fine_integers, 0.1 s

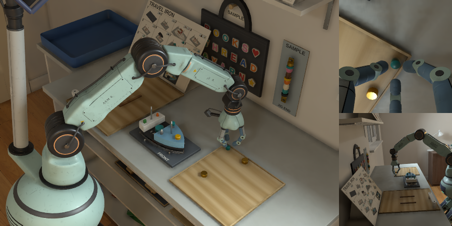R 516 -244 46, 0 0 -100, 100 0 0, 27, tips 0 -21 147, 19 11 147, -19 11 147. Base. Camera -560 -1107 1261, 52 58 -62, 75 -66 0
51599,-24442,4604,22240,22159,0,2678,0,-2113,14668,1874,1072,14687,-1856,1073,14674,0,0,0

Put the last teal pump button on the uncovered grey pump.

51562,-24409,3705,22232,22153,1,2653,0,-2075,14713,1889,1071,14683,-1786,1014,14683,-2,-3,0
